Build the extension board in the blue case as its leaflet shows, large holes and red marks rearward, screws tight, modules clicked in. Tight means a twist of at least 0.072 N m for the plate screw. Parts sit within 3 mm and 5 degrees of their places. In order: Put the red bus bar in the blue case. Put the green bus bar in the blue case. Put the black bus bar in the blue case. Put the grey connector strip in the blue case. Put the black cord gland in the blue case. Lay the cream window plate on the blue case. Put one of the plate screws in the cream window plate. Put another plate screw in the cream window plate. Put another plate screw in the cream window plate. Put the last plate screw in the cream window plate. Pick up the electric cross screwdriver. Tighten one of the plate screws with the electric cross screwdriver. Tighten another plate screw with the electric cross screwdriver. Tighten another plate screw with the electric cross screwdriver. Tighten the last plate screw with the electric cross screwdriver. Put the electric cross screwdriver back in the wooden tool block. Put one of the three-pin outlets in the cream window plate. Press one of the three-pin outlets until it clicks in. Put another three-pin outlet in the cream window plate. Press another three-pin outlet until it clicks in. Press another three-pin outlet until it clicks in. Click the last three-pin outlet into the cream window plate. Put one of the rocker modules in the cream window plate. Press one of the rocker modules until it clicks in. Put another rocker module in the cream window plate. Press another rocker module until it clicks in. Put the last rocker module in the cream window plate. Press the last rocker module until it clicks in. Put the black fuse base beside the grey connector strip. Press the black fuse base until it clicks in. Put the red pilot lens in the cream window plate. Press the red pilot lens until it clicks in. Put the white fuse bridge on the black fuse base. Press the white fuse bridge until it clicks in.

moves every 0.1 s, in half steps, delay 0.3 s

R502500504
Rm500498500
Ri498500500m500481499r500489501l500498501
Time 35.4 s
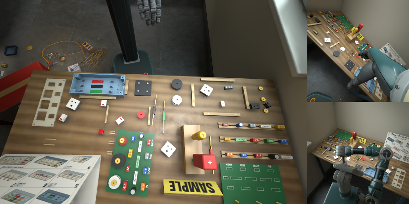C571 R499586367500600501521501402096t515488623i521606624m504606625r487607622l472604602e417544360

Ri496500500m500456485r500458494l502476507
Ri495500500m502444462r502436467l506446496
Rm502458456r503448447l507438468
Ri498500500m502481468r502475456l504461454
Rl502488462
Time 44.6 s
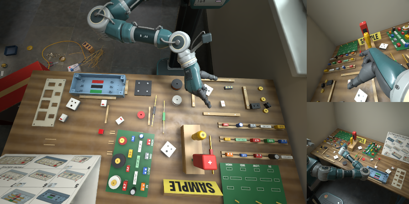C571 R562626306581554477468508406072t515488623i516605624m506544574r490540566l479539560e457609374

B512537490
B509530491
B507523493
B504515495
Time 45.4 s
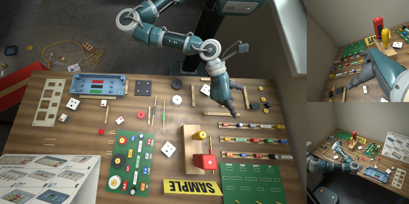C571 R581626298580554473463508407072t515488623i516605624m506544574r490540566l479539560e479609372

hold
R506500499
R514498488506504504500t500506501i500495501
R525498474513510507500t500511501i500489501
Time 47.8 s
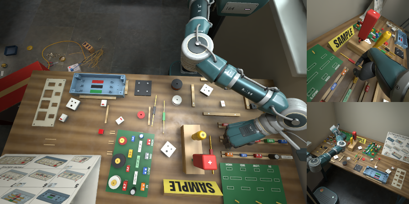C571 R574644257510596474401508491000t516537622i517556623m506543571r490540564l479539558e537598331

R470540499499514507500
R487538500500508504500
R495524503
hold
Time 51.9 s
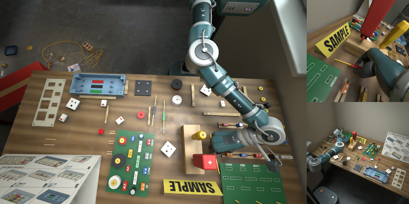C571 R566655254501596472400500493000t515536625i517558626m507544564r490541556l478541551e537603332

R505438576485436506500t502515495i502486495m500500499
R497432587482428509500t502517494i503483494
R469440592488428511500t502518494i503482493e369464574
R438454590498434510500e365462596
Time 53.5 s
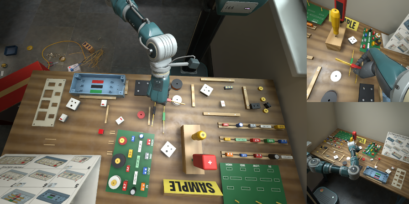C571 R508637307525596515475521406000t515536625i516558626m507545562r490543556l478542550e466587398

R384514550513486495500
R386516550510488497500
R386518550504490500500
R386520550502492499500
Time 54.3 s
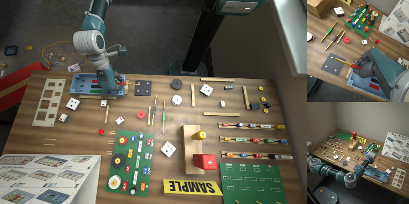C571 R459644328526591533494535407000t515536625i516558626m507545562r490543556l478542550e464587415

R403522543494502501500
R422518536494500501500
R449522524
R473528514
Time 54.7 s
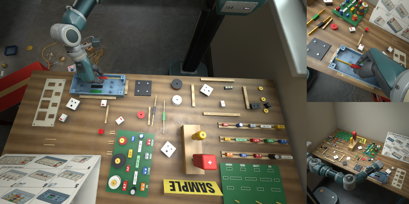C571 R436649337527593527493530405000t515536625i516558626m507545562r490543556l478542550e464586417

R492522506t503516495i503484494
Rt502511497i502489496
Rt502508497i501491497
Rm500500501l501500501
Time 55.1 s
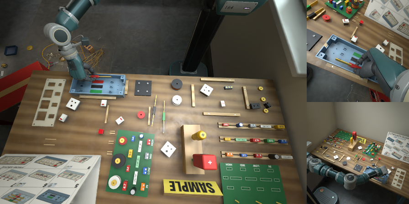C571 R428655340526593526494528404000t515536625i516558626m507545562r490543556l478542550e464587415

R503498501i501491497
hold
hold
hold
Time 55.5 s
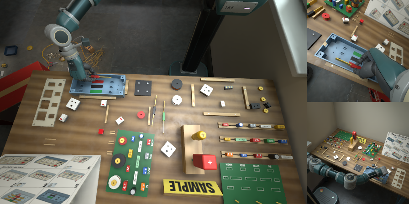C571 R428655340526593525494528404001t516536624i516558626m507545563r490543556l478542551e464587415

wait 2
R501502493497500504500
R498510487498498505500
R500518491
R501524497499500503500
R503520501
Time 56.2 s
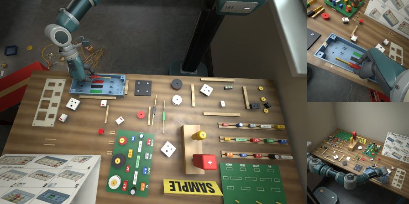C571 R428655339525594525493527404001t516536624i516558626m507545563r490543556l478542551e464588414

R504514503499500503500
R504508503
R504504503
R507500501
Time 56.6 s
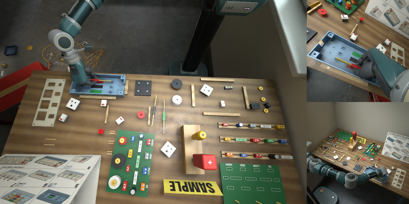C571 R427660338523594525493527404001t516536624i516558626m507545563r490543556l478542551e464588413

R510498502
R508498503
R504500503499500498500
R501502502500500496500
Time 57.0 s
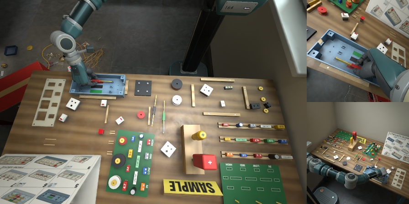C571 R428661338523594525493527404001t516536624i516558626m507545563r490543556l478542551e464588413

R501502502500500496500
R501502502500500496500
R502500504500500496500
hold
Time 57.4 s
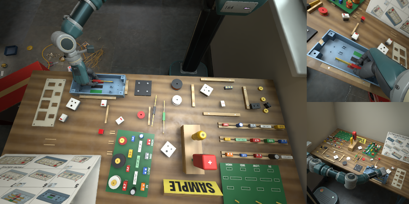C571 R428662338525594524494527404001t516536624i516558626m507545563r490543556l478542551e464589412

hold
R504500503t500506499i501493498
Rt500502499i500498499
Rt500499500i500501500
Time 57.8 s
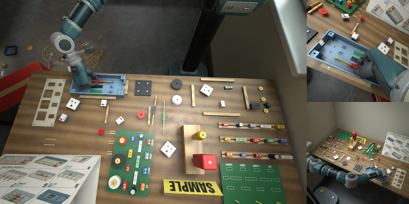C571 R428662338527593524494527404001t516536624i516558626m507545563r490543556l478542551e464589411

Ri500502500
Rt501499500i500503500
Rt500498500i499504500
Rt500496500i499505501
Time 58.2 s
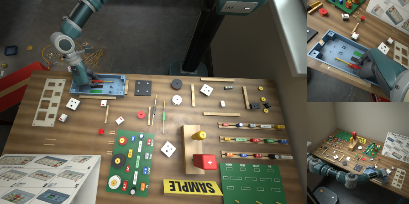C571 R428662338527593524494527404003t515534625i516558625m507545563r490543556l478542551e464589411

Rt500495500i499505501
Ri499506501
Rt501495500i499507501
R502498504t501494500i499507501
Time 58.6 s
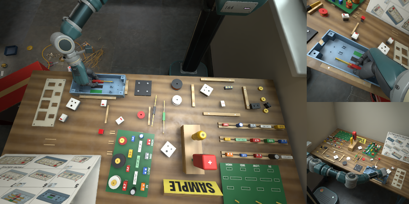C571 R428662338527593525494527404004t515533624i516559625m507545563r490543556l478542551e464589411

Ri499507501
Rt500494501i499507501
Rt500494501
Rt499500500i500499500m499499510r501497510l501497508
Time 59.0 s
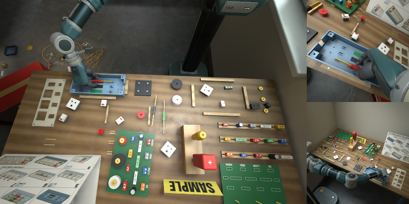C571 R428662338527593525494527404007t516532623i515562625m507545563r490543556l478542551e464589411

Rt500505499i501493499m499499509r501497508l501498507
R502498504t500510498i502488497m500500504r500499503l500499503
R501494502t500510497i502489496m500500497r500500497l500500498
R500490500t498495501i499505501m500500502r500500502l500500502
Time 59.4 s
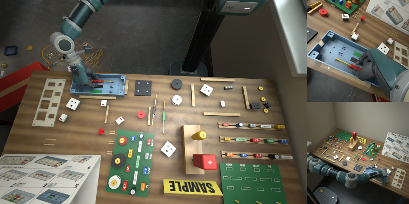C571 R428662338527593525494527404005t516533623i515562625m506543571r490540563l479539557e464589411

R500488500t498494502i499506502m500499504l501499503
R499486498t498494502i498507502m500500505
R499482498t499498501i499503501r500500502l500500501
R498468496t500501500i500499500
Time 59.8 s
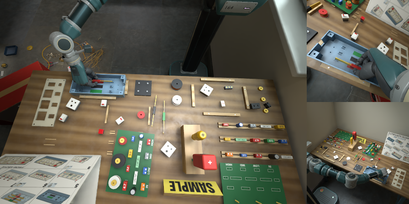C571 R428661338527593525494527404005t515532624i516562625m506543572r490540564l479539558e464589411

R497456495
R500468496
hold
hold
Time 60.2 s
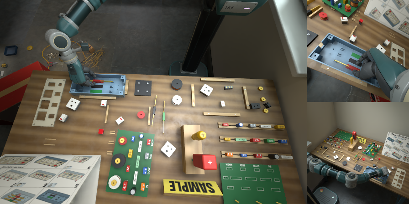C571 R426655337527593524494527404008t515530625i515563626m506544574r490540566l479539559e464589411

R505480502t501498500i500502500
R513464498497496499500
R532466488493484499500
R555482476488472499500
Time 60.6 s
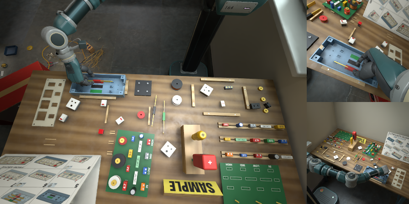C571 R427653336527593525494527404008t515530625i515563626m506544574r490540566l479539559e464588411

R584492462484460499500
R603496451481450498500
R616500445479444498500
R619502443479442498500
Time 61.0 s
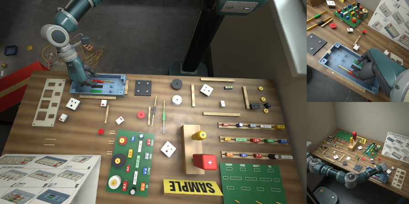C571 R437648331523595522512519403011t515529625i515564626m506544574r490540566l479539559e464588412

R620502445479440499500
R620502445480440501500
R619504443480440501500
R619504443483440502500e514514430
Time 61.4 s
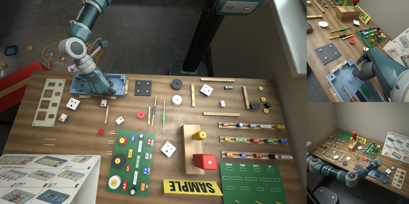C571 R461649319516598516552505415011t515529625i515565626m506544574r490540566l479539559e464589407

R622506444484440504500e518512421
R620508445485440506500
R618514446488440506500
R612518447488442506500
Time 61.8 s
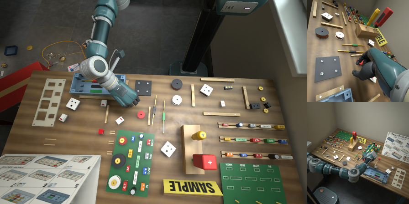C571 R485650307509599508583497445011t515529625i515565626m506544574r490540566l479539559e467592393

R598518454489450505500
R577518467494462505500
R549524482496476505500
R525530492496488502500
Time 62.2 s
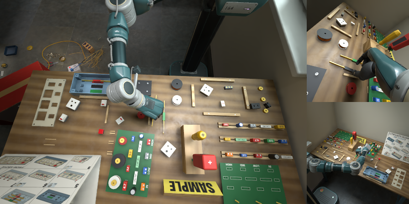C571 R507654295502600502599498483011t515529625i515565626m506544574r490540566l479539559e474597375

R508520498498496501500
R503506501
hold
hold
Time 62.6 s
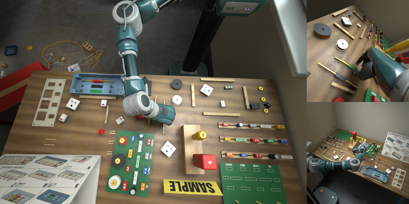C571 R514659292500600500600500495011t515529625i515565626m506544574r490540566l479539559e478600369

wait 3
R502506504
R502516504500502500500
R502520504
R504518503e504504498
R504510503e503498496
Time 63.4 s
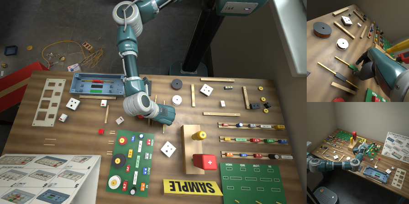C571 R514661292500600500600500494011t515529625i515565626m506544574r490540566l479539559e478601369

R504504503
hold
Rt500505500i500496500
Rt499507500i500493500
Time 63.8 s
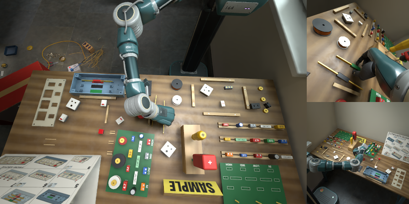C571 R514664292500600500600500494011t515529625i515564626m506544574r490540566l479539559e479601369

hold
Rt500506499i501493499
Rt500502499
Rt501508497i502491497m500500499r500500499
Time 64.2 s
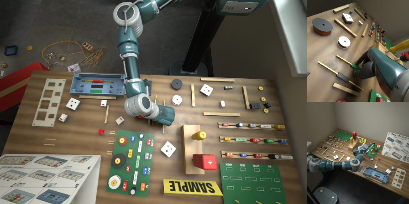C571 R514664292500600500600500494003t515534625i515559626m506544574r490540566l479539559e479601369

Rt501514496i502485495m500500497r500500497l501501498
Rt502519494i503482493
Rm500500497r500500497l501500497
Rt502518493m500500497r500500497l500500498
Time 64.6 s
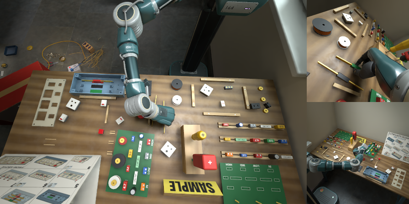C571 R514664292500600500600500494001t515535624i516557626m506544573r490540565l479539559e479601369

Rm500500497l500500498
Rm500500497r500500497l500500498
hold
R501496502i503482493m500500497r500500497l500501498
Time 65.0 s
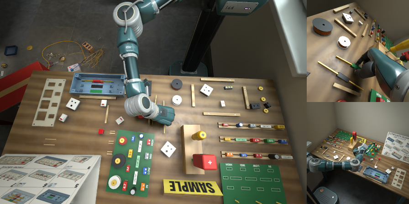C571 R514664292500600500600500494000t515536624i516557626m506544569r491540561l479540555e479601369

R501482502
R503466501m500500497r499501498l500501498
R503462501
R502466504m500500497r500501499l500501498
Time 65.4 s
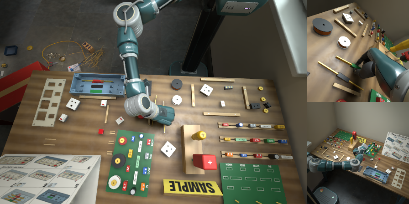C571 R514663292500600500600500494000t515536624i516557626m507544566r491540559l479540553e478600369

R502466504
R501464502t503518494m500501498r500501499
R503476501
hold
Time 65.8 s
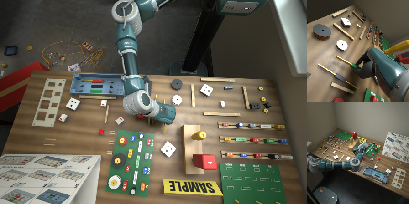C571 R514654292500600500600500494000t515536624i516557626m507544563r490541557l478541551e478598370

Rr500501499
R501498502
hold
Re503512496
Re504526500
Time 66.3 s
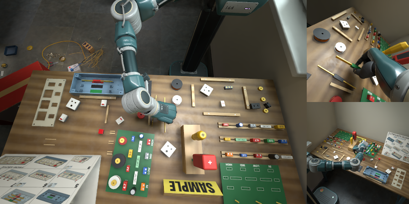C571 R514653292500600500600500494000t515536624i516557626m507545562r490542556l478542551e478597369

Re507538501
Re510544502
Re513544498
Re514542497
Re516542496
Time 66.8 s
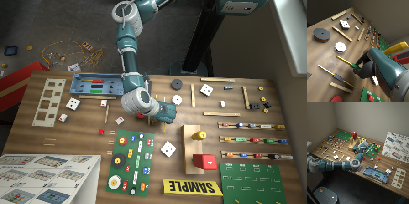C571 R514652292500600500600500494000t515536624i516557626m507545562r490542556l478542551e479604370

R504500503e518542495
Re520542494
Re523542493
R502498504e526542493
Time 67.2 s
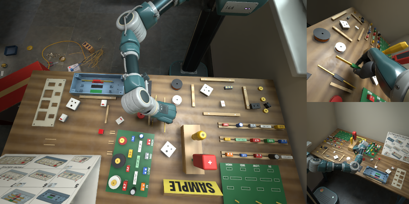C571 R514652292500600500600500494000t515536624i516557626m507545562r490542556l478542551e481612370

R502498504502502499500e529542492
Re532542488
hold
Re512512494
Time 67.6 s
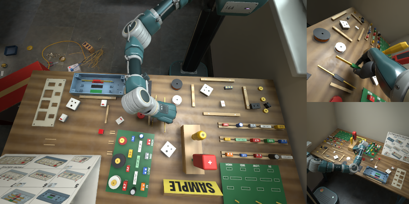C571 R514652292500600499600500494000t515536624i516557626m507545562r490542556l478542551e486621369

R501498502
hold
hold
hold
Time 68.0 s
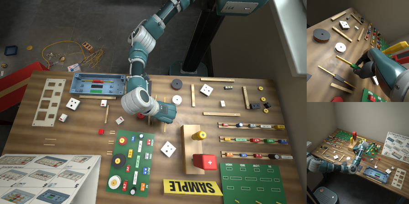C571 R514652292500600500600500494000t515536624i516557626m507545562r490542556l478542551e489625368

B493500500
B479501500
B462503501
B452503501
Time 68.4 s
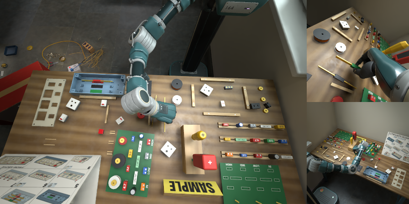C571 R514653293500600501600500494000t515536624i516557626m507545562r490542556l478542551e490625368

B452503501
B461502500
B477502500
hold
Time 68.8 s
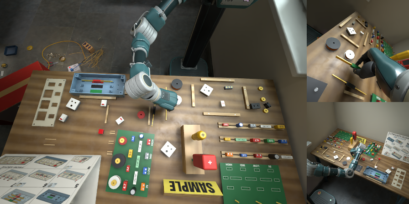C571 R517652313500600500600500494000t515536624i516557626m507545562r490542556l478542551e491625386

hold
hold
hold
hold
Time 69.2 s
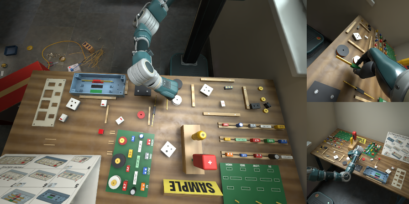C571 R517653315500600500600500494000t515536624i516557626m507545562r490542556l478542551e493625391

R502496508
hold
hold
hold
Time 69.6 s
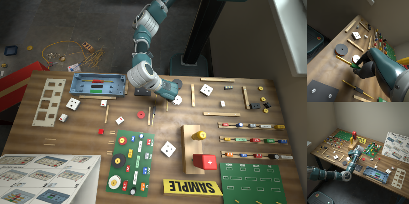C571 R517652316500600500600500494000t515536624i516557626m507545562r490542556l478542551e492625391

R485492506498510501500
R462486508496520500500
R430480513491536500500
R409476515488548499500
R390474518487558497500
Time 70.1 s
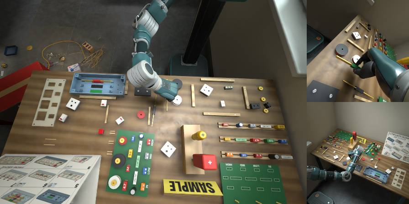C571 R514651316500600499599500487000t515536624i516557626m507545562r490542556l478542551e490625394

R381478518487562497500
R377484518487564496500
R377488518486564494500
R378494520485564492500
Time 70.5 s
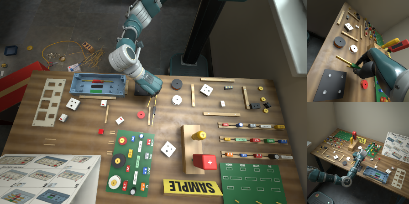C571 R492647319500600491587496450000t515536624i516557626m507545562r490542556l478542551e481623409

R376498521485564492500
R376504521486564489500
R378506520486564489500
R379514519485562488500
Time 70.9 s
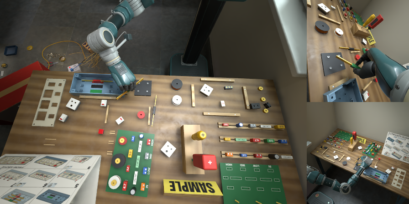C571 R469645322499598482559486421000t515536624i516557626m507545562r490542556l478542551e475621425

R386520518485560488500
R405524517489550488500e505512511
R429522514491538491500e504508503
R455526509495524494500
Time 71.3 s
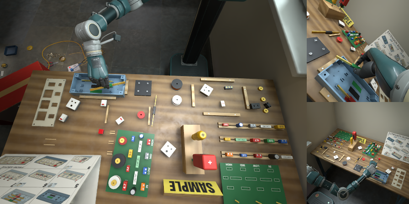C571 R443647325498596472517473405000t515536624i516557626m507545562r490542556l478542551e475623432

R480532506496512497500
R496520502
R503508501500502500500
R504498503
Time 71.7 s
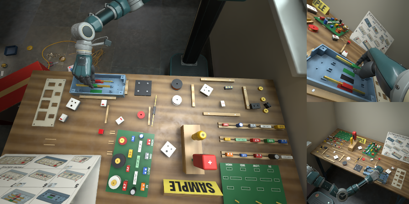C571 R428653327497594467491467406000t515536624i516557626m507545562r490542556l478542551e476625433

hold
hold
hold
hold
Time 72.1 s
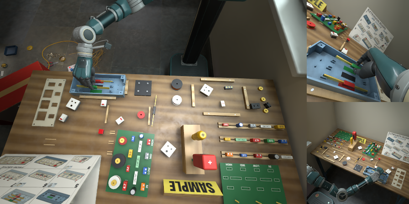C571 R428654327496594467491467406000t515536624i516557626m507545562r490542556l478542551e477626433

hold
hold
hold
R503496501
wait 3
R502506504499498503500
R501514502500496504500
R502518499502496504500
R502514499502496504500
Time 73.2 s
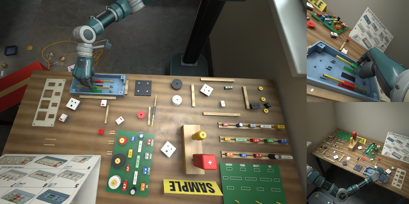C571 R428654327496594467491467406000t515536624i516557626m507545562r490542556l478542551e477626432

R503512496500498504500
R504510495
R504508498
R503504501501500502500
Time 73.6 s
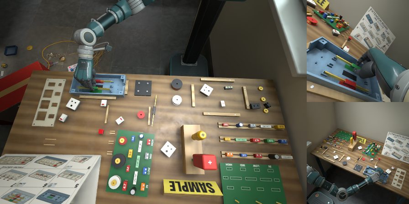C571 R428658326495594468494467406000t515536624i516557626m507545562r490542556l478542551e478627431

R506500504
R509498504
R506498504499500498500
R505500502
